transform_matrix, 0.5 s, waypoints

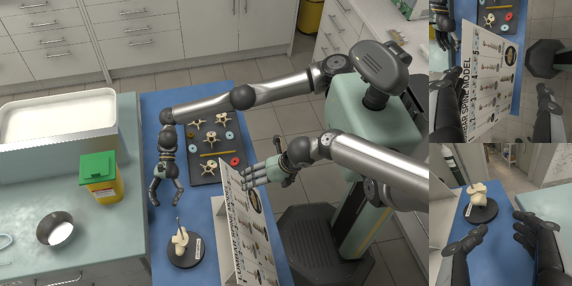R 735 59 104, 12 87 -48, 99 -14 0, 45, tips 0 -32 145, 23 30 147, 0 30 147, -23 31 146. L 393 147 323, 25 -26 -93, -97 -4 -25, 126, tips 0 76 145, 23 -74 147, 0 -74 147, -23 -74 147. Base. Camera 572 718 1274, -3 -61 -79, -99 10 -4
right matrix: 0.063 0.991 0.121 0.735 0.473 -0.137 0.870 0.059 0.879 0.002 -0.477 0.104; gripper: 0.045; thumb: 0.000 -0.032 0.145; index: 0.023 0.030 0.147; middle: 0.000 0.030 0.147; ring: -0.023 0.031 0.146
left matrix: -0.028 -0.967 0.253 0.393 -0.966 -0.039 -0.256 0.147 0.258 -0.251 -0.933 0.323; gripper: 0.126; thumb: 0.000 0.076 0.145; index: 0.023 -0.074 0.147; middle: 0.000 -0.074 0.147; ring: -0.023 -0.074 0.147
base: 0.000 0.000 0.000

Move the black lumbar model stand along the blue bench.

right matrix: 0.055 0.991 0.124 0.702 0.427 -0.136 0.894 0.097 0.903 0.004 -0.431 0.097; gripper: 0.076; thumb: 0.000 -0.048 0.145; index: 0.023 0.047 0.147; middle: 0.000 0.047 0.147; ring: -0.023 0.047 0.146
left matrix: -0.028 -0.967 0.253 0.393 -0.966 -0.039 -0.255 0.147 0.257 -0.251 -0.933 0.323
